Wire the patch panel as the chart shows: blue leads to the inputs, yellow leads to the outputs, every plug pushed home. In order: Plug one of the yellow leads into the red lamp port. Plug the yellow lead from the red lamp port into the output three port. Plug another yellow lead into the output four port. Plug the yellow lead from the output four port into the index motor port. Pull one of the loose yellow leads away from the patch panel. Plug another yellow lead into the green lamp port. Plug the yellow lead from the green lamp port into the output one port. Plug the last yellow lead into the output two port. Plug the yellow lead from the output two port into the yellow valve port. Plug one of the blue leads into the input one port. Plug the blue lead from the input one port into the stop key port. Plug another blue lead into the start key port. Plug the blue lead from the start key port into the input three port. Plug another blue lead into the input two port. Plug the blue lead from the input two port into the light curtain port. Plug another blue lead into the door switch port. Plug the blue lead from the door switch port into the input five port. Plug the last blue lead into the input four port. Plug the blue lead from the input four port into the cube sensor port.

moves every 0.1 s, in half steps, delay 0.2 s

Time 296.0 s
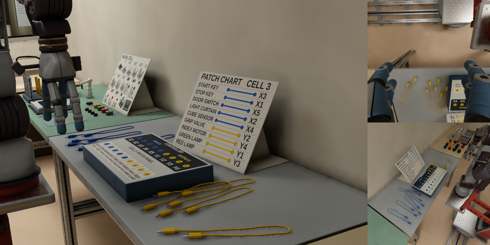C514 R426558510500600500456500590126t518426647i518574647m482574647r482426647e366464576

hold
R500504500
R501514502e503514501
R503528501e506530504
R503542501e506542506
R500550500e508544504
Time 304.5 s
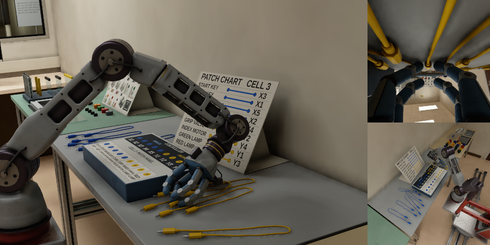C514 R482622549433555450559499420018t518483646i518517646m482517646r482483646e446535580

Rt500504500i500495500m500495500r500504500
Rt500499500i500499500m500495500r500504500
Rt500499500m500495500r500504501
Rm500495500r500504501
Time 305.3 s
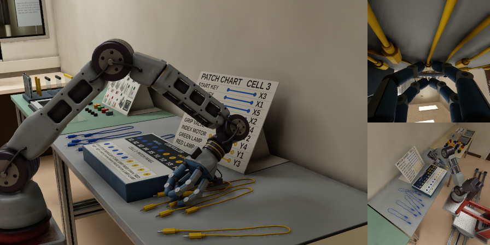C514 R482622549433555450559499420012t518486647i518513647m482506647r482493648e446534580

Rt500508497i500488495m500490494r500510494
Rt500506498i500492497m500493497r500507497
Rt500503499i500495498m500496498r500504498
hold
Rt500504499
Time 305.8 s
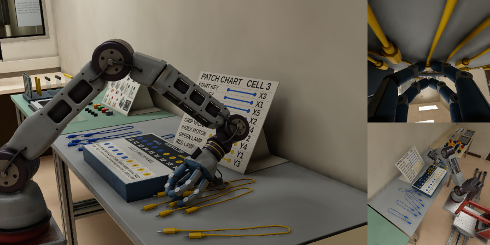C514 R482622549433555450559499420008t518487646i518511646m482505646r482493646e446535580

hold
R500496500501500497500
R499486498503500497500
R497476499506500492500
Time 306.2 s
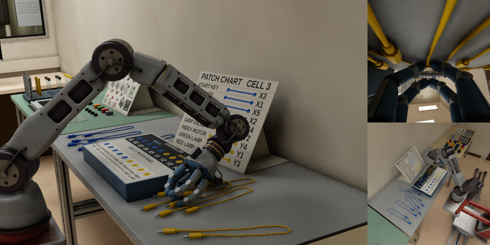C514 R482622549433555450559499420009t518487647i518512646m482505646r482493646e446535580

R497468497511500484500
R495458497516500478500
R494452496520500472500
R492448496522500470500
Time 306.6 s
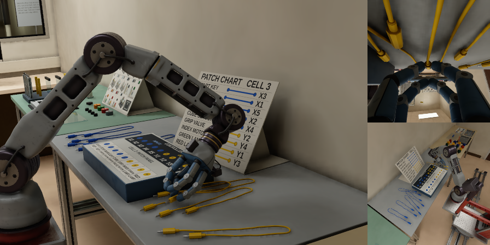C514 R482617549438563453559499420009t518487647i518512646m482505646r482493646e442530579

R492446494524500469500
R492448496524500469500
R492448496523500467500
R490450501522500470500
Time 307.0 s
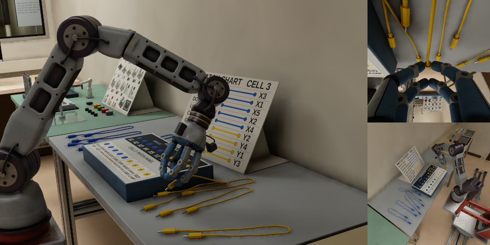C514 R481607549454581465559499419009t518487647i518512646m482505646r482493646e427518577

R487452506522500470500
R482458514524500469500
R475462521524500469500
R473470528524500469500
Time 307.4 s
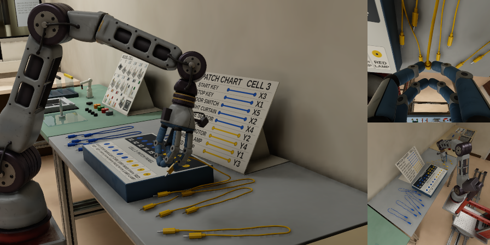C514 R479597550474594479559498419009t518487647i518512646m482505646r482493646e410508575

R470476531524500469500
R468484536524500469500
R466492538524500469500
R465498541524500469500
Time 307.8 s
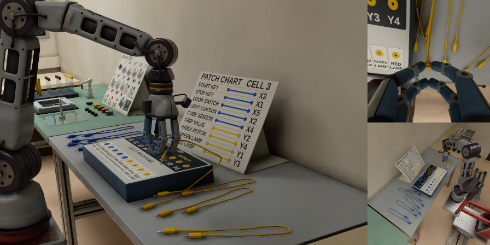C514 R474592556495600495559499419009t518487647i518512646m482505646r482493646e391502576

R465504541524500469500t500505498i500494498m500495498r500506498
R465508541524500469500t500506498i500493498m500493498
R465512541524500469500t500506497i500492497m500492497r500508497
R469518540524500469500t500507497i500490496m500491496r500509496
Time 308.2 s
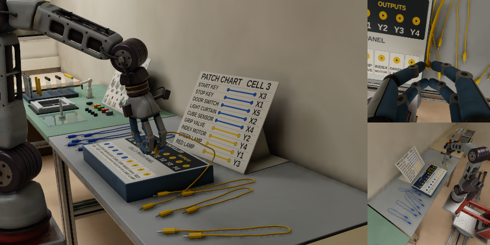C514 R468592565517598512559499419009t518487647i518512646m482505646r482493646e373499579

R472530537524500469500t500505498i500491497m500493497r500508497
R478536528520500472500i500492497m500494497r500507497
R484538516514500479500t500504499i500493498m500495498r500506498
R492534507509500489500t500503499i500494498m500496498r500505498
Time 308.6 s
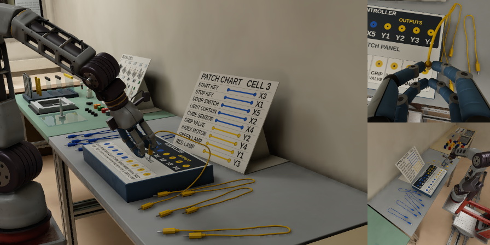C514 R462597574540587529559500419009t518488646i518512647m482505646r482493646e358500584

R497528503504500494500
R498518501
R498508501
R500502500
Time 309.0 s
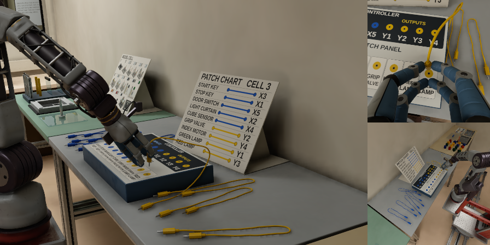C514 R461602575545583532558499419009t518487647i518512647m482505646r482493647e358499584

hold
hold
R494504496503500497500
R491508490506500494500
R488510489508500493500
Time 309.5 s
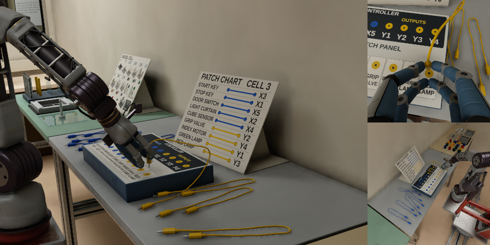C514 R461603575545583532558499419009t518487647i518512647m482505646r482493647e359499584

R489510491506500494500
R492510494504500494500
R497510499501500497500
R500512500
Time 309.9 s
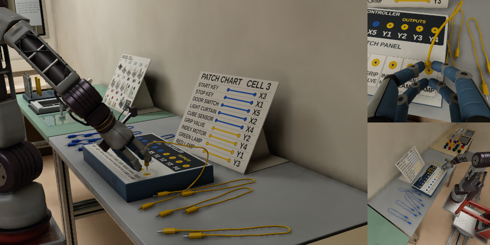C514 R459605573549580536558501419009t518487647i518512647m482505646r482493647e360499584

R500514500
R500512500
R500510500
R500508500
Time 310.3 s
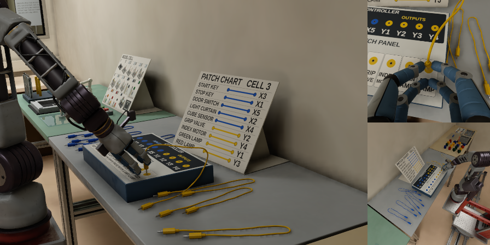C514 R459608573550579536558500419009t518487647i518512647m482505646r482493647e362499583

R500508500
hold
Rt500505498i499493498m500494498r500506498
Rt500506497i499492497m500493497r500507497
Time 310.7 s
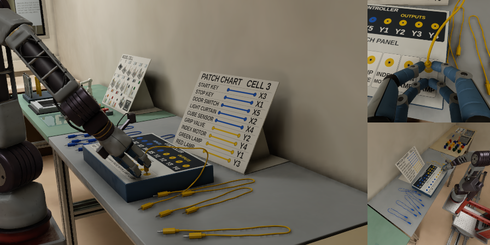C514 R459609573550579536558500419009t518487647i518512647m482505646r482493646e362499583

Rt500507497m500492496r500508496
Rt500505498i500493497m500494497r500507497
R501500502496500506500t500501499i500497499m500498499r500502499
R503496501491500511500t500499500i500501500m500501500r500499500
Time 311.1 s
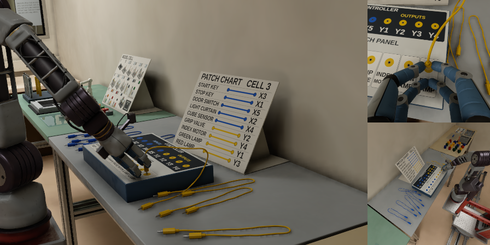C514 R459609573550579536558500419008t518488646i518512647m482505646r482493646e362499583

R504492501490500514500
R504490501490500516500t500499500i500501500m500501500r500499500
R503484503490500516500t500499500i500501500m500501500r500499500
R503480501490500514500t500497500i500502500m500503500r500498500
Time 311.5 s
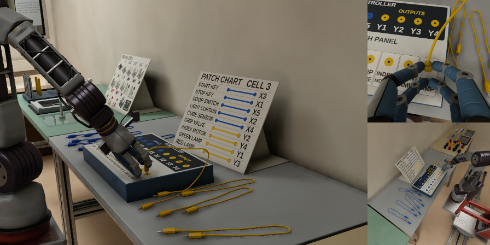C514 R459608573544584532558500419012t518486646i518513647m482506646r482492646e362499583

R502484499492500507500t500498500r500498500
R502494499497500503500t500499500i500501500m500505500r500495500
Rt500502500m500506500
R500500500
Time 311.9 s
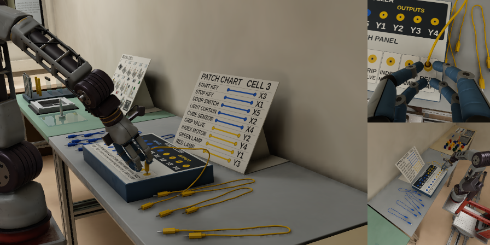C514 R459605573537589526558500419016t518484646i518515647m482509646r482490646e360499583

Rt500501500i500498499m500499500r500502500
R503498503t500503500i500494499m500496500r500504500
R506498504t500504500i500495500r500505500
Rt500504500i500496500m500496500r500505500
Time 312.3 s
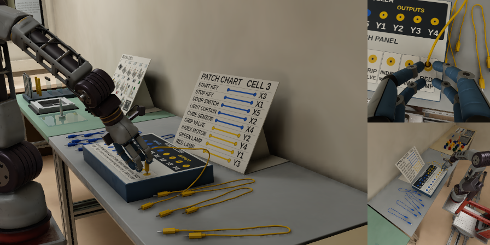C514 R459605573537589527558500419013t518485646i518514646m482513646r482487646e360499583

Rt500504500i500496500m500496500r500505500
R501502502t501500500i500498500m500496500r500505500
Rt500499500i500501500m500496500
R498504501t500505498i500493497m500494497r500506497
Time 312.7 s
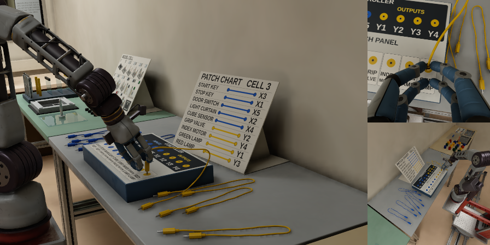C514 R460605573537589527558500419005t518489647i518510647m482508646r482493647e361499583

R497506499t500510496i500486494m500488494r500512493
R497510497t500513494i500481491m500483491r500517490
R497514497t500513494r500517491
R496516499
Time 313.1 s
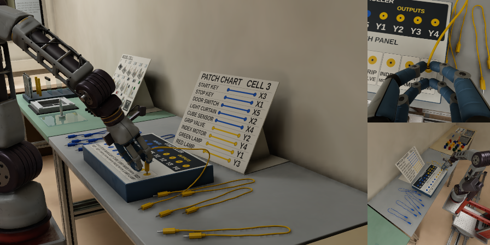C514 R460605573537589527558500419003t519490646i518509646m482506646r482495646e361499583

R497518499
R497520499
R498522501
hold
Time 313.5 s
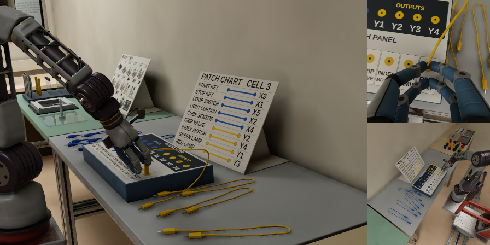C514 R459607573537589527558500419002t519491646i518508646m482506646r482495646e362499583

hold
R500510500t499512495i500483492r500516492
R500506500t499507497i500489495m500490495r500509495
R501502502t499499499i500500499m500502499r500497499
R501500502t500493501i500508501m500510501r500489501
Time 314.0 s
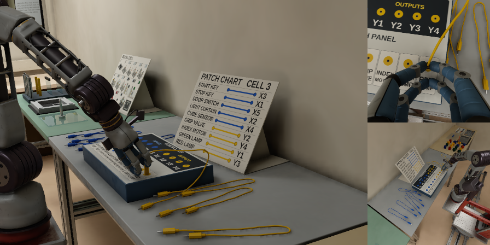C514 R459608573538589527558500419002t519491646i518508645m482506646r482495646e362499583

R500498500t500493501i500509501m500511501r500489501
R500496500t500493501i500508501m500508501
R497486499t500498500i500503500
R497476499498500501500
